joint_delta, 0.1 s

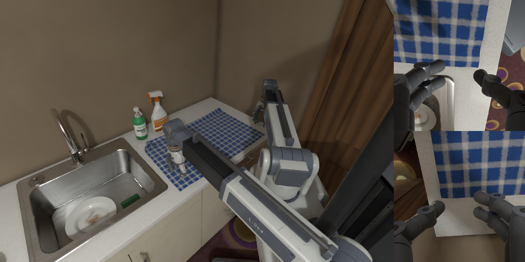R joints 94 97 97 0 -96 -48, 15 -685 990, 1 -1 -100, 70 -72 1, 36, tips 0 -27 145, 12 26 147, -12 26 146. L joints -47 96 173 0 -95 0, 457 -263 992, 0 -1 -100, -69 72 -1, 36, tips 0 27 145, 12 -26 147, -12 -26 147. Torso joints 666. Camera 323 340 1675, 6 -80 -60, -100 -7 -1

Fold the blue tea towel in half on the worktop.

R499482499500518506501t500500500i500500500m500499501 L499483499500517506501t500500500i500500500m500500500
